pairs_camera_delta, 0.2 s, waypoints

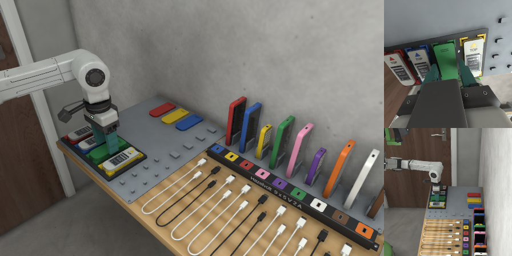R -246 46 804, -1 81 59, 75 40 -53, 52. Base. Camera 544, 2 -82 -58

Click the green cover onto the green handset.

position x=+0 y=-2 z=+0 rotation rx=-0.6 ry=-0.4 rz=+0.5 | base forward=+0 left=+0 turn_left=+0.0
